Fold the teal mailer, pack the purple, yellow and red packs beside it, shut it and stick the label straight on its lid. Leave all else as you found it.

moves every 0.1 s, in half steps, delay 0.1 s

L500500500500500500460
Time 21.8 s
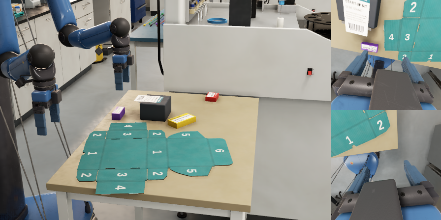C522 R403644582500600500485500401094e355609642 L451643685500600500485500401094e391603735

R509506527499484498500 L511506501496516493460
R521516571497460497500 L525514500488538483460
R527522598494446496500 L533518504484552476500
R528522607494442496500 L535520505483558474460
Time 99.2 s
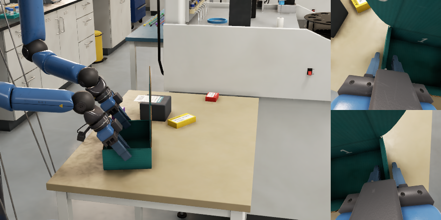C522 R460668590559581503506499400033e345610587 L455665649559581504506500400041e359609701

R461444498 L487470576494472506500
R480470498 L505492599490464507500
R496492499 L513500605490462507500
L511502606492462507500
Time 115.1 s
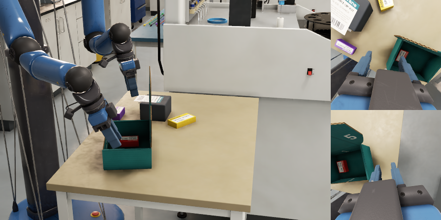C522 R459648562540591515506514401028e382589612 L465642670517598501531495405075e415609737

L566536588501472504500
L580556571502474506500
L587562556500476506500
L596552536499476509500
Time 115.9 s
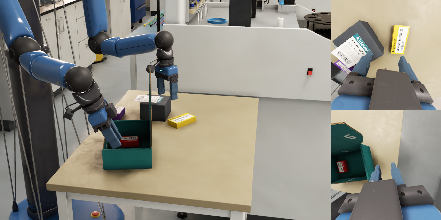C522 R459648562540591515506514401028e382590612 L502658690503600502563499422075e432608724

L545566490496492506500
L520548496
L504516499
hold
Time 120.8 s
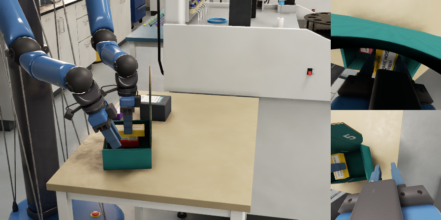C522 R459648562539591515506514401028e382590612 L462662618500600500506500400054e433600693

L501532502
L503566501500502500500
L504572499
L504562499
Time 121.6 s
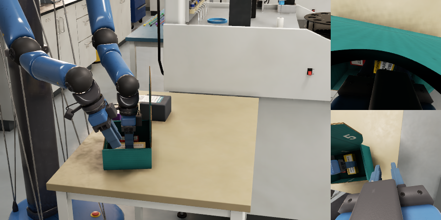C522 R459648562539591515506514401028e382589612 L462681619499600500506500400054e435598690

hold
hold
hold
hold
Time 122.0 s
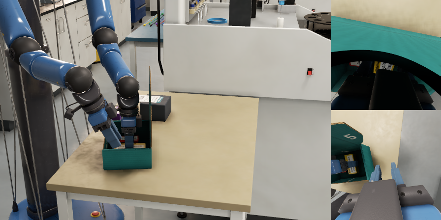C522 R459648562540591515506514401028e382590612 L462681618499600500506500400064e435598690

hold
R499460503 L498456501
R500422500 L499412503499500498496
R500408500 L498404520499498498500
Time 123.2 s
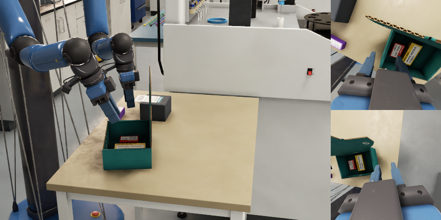C522 R459628562540591515506514401028e382589611 L461648657510599503525500403056e422609725

L533480609505480490500
L555494600505480490500
L574506587505482490500
L591520567505482490500
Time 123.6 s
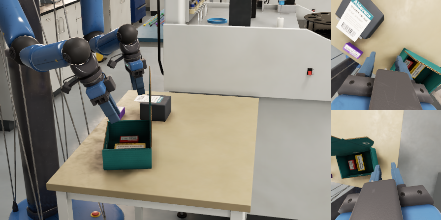C522 R459628562540591515506514401028e382589611 L472646678517598508538501408056e416609735

L601528547506484492500
L609526532504486492500
L610518521503488491500
L607504505502490493500
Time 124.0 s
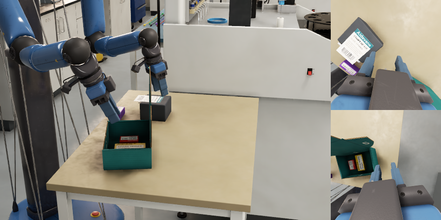C522 R459628562540591515506514401028e382589611 L495652686521597512548501412056e422609729

L601488488503492495500
L595474474503494495500
L584470467
L550478478
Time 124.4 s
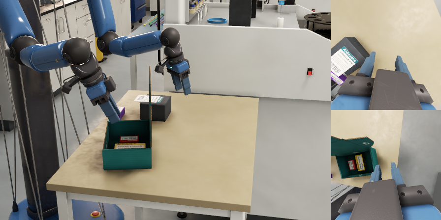C522 R459628562540591515506514401028e382589612 L516647681523596514552500415056e438606718

L517490493
L500498500
hold
hold
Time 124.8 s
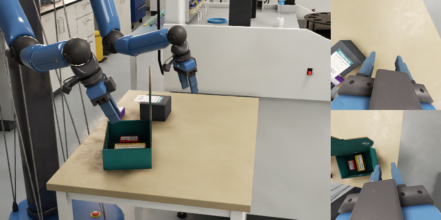C522 R459628562540591515506514401028e382589611 L518646680523596514552500415056e440606716

hold
B500498502
B500493507
B501485514
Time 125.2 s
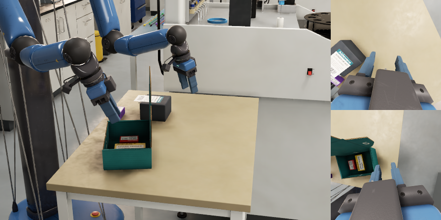C522 R460628563539591515507514401028e382589611 L518647681523596514553500415056e439606716

B501478521
B501471529
B502464536
B503458541
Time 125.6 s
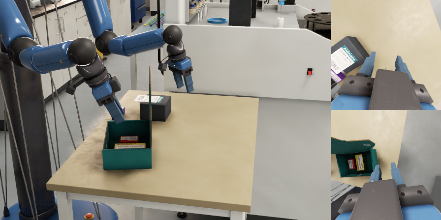C522 R463628562538591519515514402028e382589603 L511646685522596516560500420056e430606713

B503454546
B503450552
B504445556
B505441560
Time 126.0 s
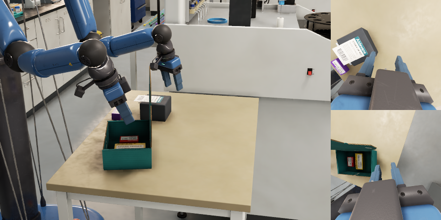C522 R471628561534591524530514406028e384589590 L498646690519596519572500430056e414606706

B505439562
B505438563
B505437564
B506437564
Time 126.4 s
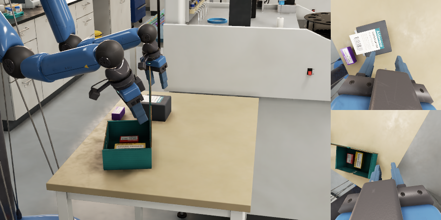C522 R479628562529591531548514413028e390589573 L482646694515596523584500445056e396606693

B505438564
B505440561
B504442559
B504446555
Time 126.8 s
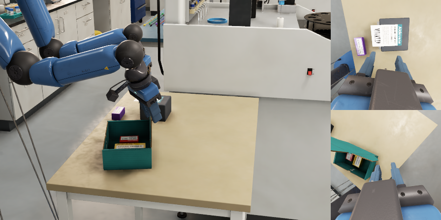C522 R489628565523591536564514424028e398589559 L466646695510596525593500462056e382606677

B503451550
B503456545
B502461540
B502467534
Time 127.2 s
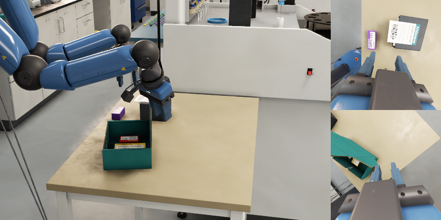C522 R495628568517591539574514434028e406589549 L454646693506596526597500476056e373606664

B501473527
B501480520
B500488513
B500495505
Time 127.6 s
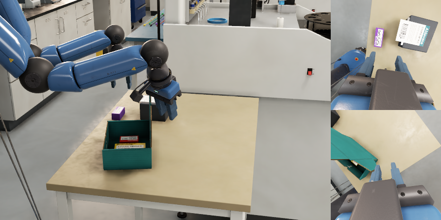C522 R498628569515591540578514439028e410589545 L448646692505596527598500482056e369606658

hold
hold
hold
hold
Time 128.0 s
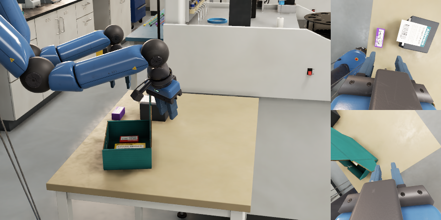C522 R497628570515591540578514439028e410589545 L448647692505596527598500482056e369606658

hold
L488520523
L478542549
L476554556500498500500
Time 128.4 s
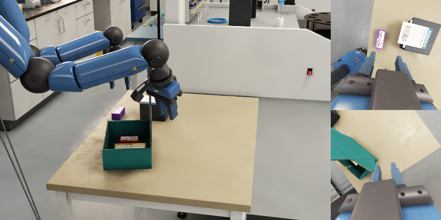C522 R497628569515591540578514439028e410589545 L446651697505596527598500482056e368606658

L479558551
L486566534502500499500
L492568515
L497542503
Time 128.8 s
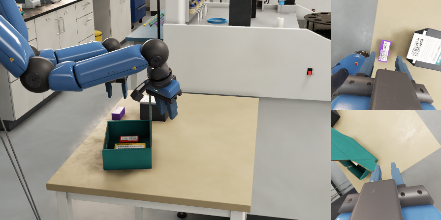C522 R497628570515591540578514439028e410589545 L443665705504596527599500483056e366607660

hold
hold
hold
hold
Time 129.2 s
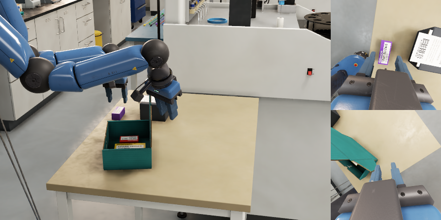C522 R497628570515591540578514439028e410589545 L443667705505596528599500483056e366607660

L500500500
L501500502
L501500504
hold
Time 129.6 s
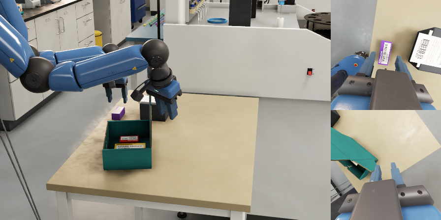C522 R497628570515591540578514439028e410589545 L443667705505596528599500483056e366607660

hold
hold
L496532501
L497564503
L497566503
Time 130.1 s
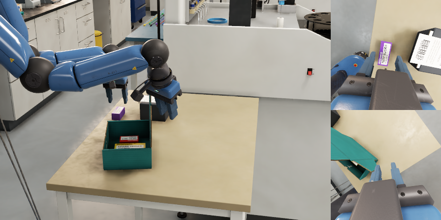C522 R497628570515591540578514439028e410589545 L442672706504596527599500483056e367606660

L500552500500500500496
L499530498
hold
hold
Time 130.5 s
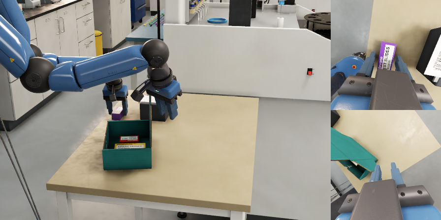C522 R498628570515591540578514439028e410589545 L443681706504596528599501483056e368606661

hold
L498500501500500500496
L498500501500500500496
L500500500500500500496
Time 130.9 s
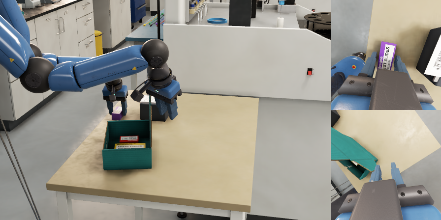C522 R497628570515591540578514439028e410589545 L442681706504596528599500483048e368606661

L500500500500500500496
L500500500500500500496
L500498500500500500496
L500498500500500500496
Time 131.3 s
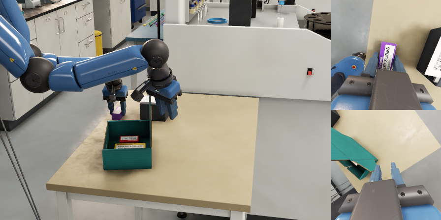C522 R497628570515591540578514439028e410589545 L442681706504596528599500483040e368606661

L500500500500500500496
L500500500500500500496
L500500500500500500496
hold
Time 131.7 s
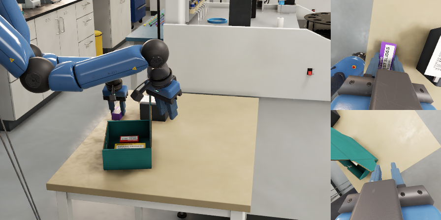C522 R497628570515591540578514439028e410589545 L442681706504596528599500483035e368606661

L500492500500500500496
L500454500
L499414498500502500505
L501398489500504500500
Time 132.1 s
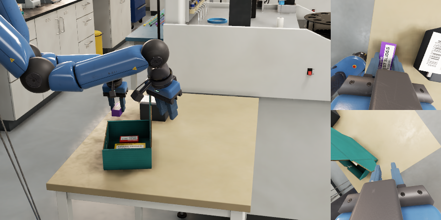C522 R498628570515591540578514439028e410589545 L443672706505596527598500482035e366607660

L504404473500508500500
L511440442500520500500
L517476410500534500500
L521496396501540502500
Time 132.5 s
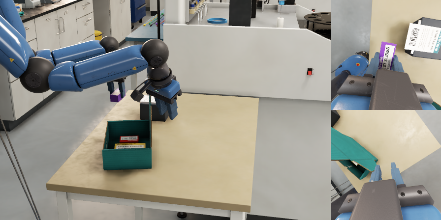C522 R497628570515591540578514439028e410589545 L445658694509596527595500468035e363608656

L523498394498540501500
L520500393498538501500
L520500393500538500500
L520500393500540500500
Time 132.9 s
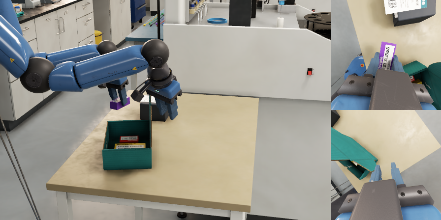C522 R497628570515591540578514439028e410589545 L450658670516596523581501441035e361608652

L520498393498540501500
L520498393498540501500
L520500393497538499500
L520500393497538499500
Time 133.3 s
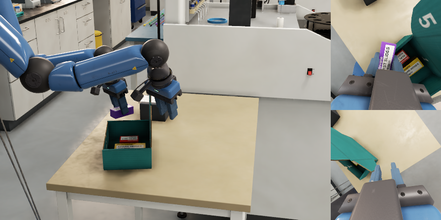C522 R497628570515591540578514439028e410589545 L454658646522596517560501420035e362608649

L520498393500540500500
L521498395500540500500
L520498393498538501500
L520498393498538501500
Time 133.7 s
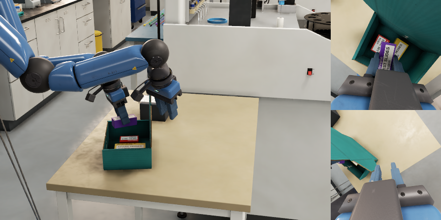C522 R497628570515591540578514439028e410589545 L458658623526596510534501406035e368606643

L519502395498538501500
L516516407500534500500
L513528424499528498500
L507520456497516499500
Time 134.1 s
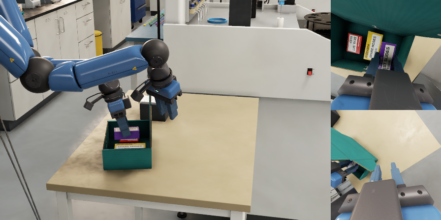C522 R497628570515591540578514439028e410589545 L462661602527596503508501400035e375603636

L502506487498506501500
hold
hold
hold
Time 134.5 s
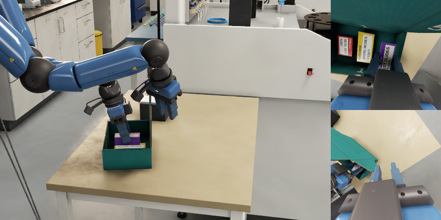C522 R497628570515591540578514439028e410589545 L463662600527596502505500400035e375603636

hold
L501532502
L501564504
L502572506
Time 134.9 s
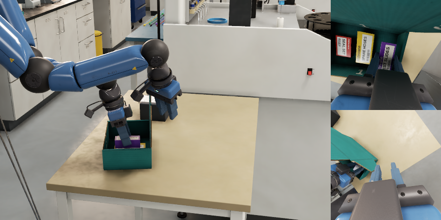C522 R497628570515591540578514439028e410589545 L463669600527596502506500400035e376602635

L501564504
L501546502
L498528501500500500510
L498514501
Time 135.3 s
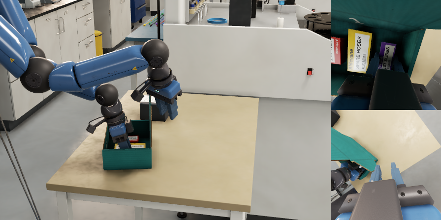C522 R498628570515591540578514439028e410589545 L463680601527596502506500400035e378601635

hold
hold
hold
hold
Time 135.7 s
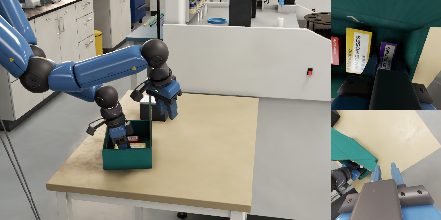C522 R497628570515591540578514439028e410589545 L463681601527596502506500400045e379601634

hold
hold
hold
hold
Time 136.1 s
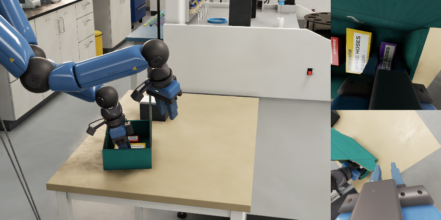C522 R497628570515591540578514439028e410589545 L463681601527596502506500400045e379601634

R488508502504480494500 L500454500
R475516506511462490500 L501408502499500498496
R468518506513456489500 L502398518499506498500
R468518506513454487500 L503410543497512499500
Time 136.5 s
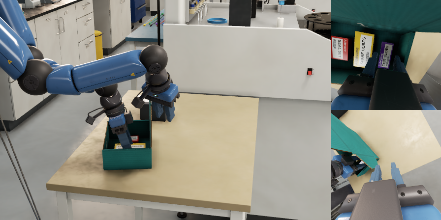C522 R493631571510587548590513459028e408590543 L463666603528596501504500400045e375603637

R470518505513454487500 L506434576495522497500
R470518505513454487500 L508456603494532496496
R470518505511454488500 L509464613494534494500
R472518505511458490500 L510464615494534494496
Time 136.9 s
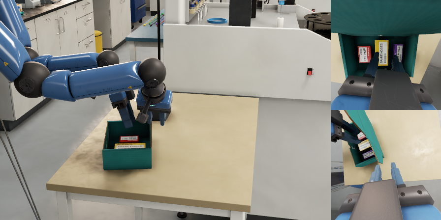C522 R486635572499582558600505494028e407591541 L465654623530595490483495402037e369606646

R484508501508474493500 L507464613494536494500
R493502498 L506464611494538494497
L508464609493540492500
L510462608491544492500
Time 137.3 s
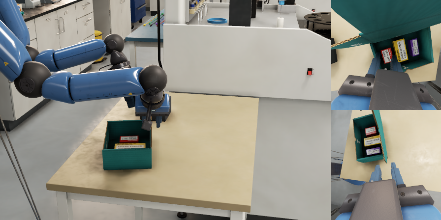C522 R484636572494579561600502506028e408591541 L467646647531592476455492411030e370606654

L509464606491552490500
L509466598490560489500
L506468576487568487500
L505472553487574485500
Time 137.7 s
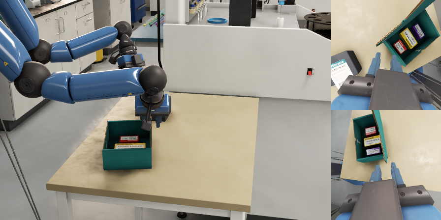C522 R484636572494579560600502506028e408591541 L468638668523586455420490441030e381601666

L507480529489576485500
L516484512489570487500
L541494489493552490500
L559504475496532493500
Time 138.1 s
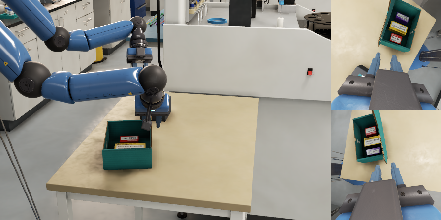C522 R484636572494580560600502506028e408591541 L473635671504581441401496487030e397589674

L542506480499516496500
L515502493
hold
hold
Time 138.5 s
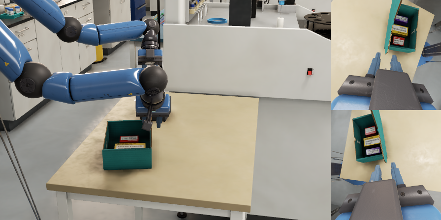C522 R484636572494579560600503506028e408591541 L479636669501580440400497494030e404584675

hold
hold
R501500502
hold
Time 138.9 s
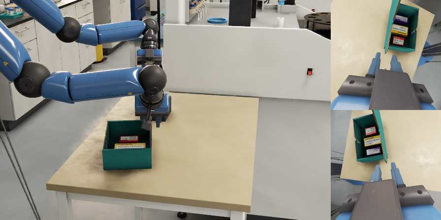C522 R484636572494579560600502506028e407591541 L478636669502580440400498494030e403584675

hold
hold
R499518515 L500520485
R497538530 L501540470
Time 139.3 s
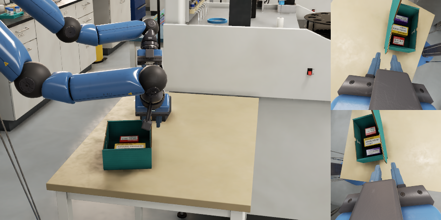C522 R484638573495579560600502506028e408591541 L479638668502580440400498494030e403584674

R498542532 L502544466
R498534526498500501471 L502534472500500500470
R498520513 L500518485
R499506503500500500500 L501504496500500500500
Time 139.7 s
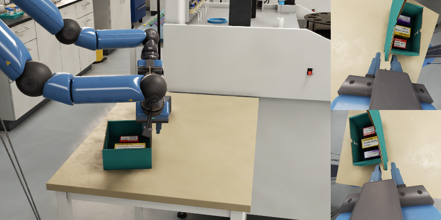C522 R484645579494580560600503506028e407591544 L479645662501580440400497494023e403585671

hold
hold
hold
R498498501500502500500 L497500499500498500500
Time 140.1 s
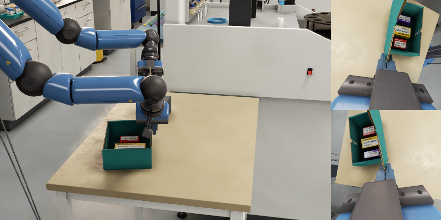C522 R484645579494580560600503506006e408591544 L479645662501580440400497494006e404585671

R492500501499516498500 L491500499499484498500
R484500501499532496500 L482500497501468497500
R472498503499546498500 L473498494501452497500
R466498507500558500500 L467498490502440499500
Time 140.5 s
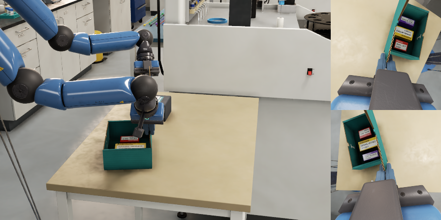C522 R481645579508580559599501484006e396598544 L476645662516580443404499472006e391595668

R466498513500566500500 L467500483500434500500
R468500519500572500500 L472500478500430500500
R471500526500574500500 L476500472500426500500
R475500527500572500500 L478500469499426498500
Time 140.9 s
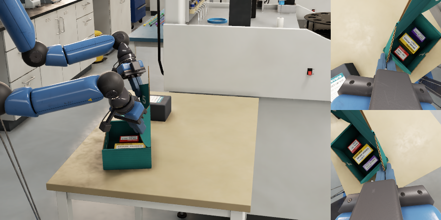C522 R474645582537581546577501436006e373607546 L470645658542581459432499427006e369606659

R478500528500572500500 L481500468501428497500
R481500531500572500500 L485500467502428499500
R486498534499572498500 L491500465500430500500
R491500532499568498500 L496500468499432498500
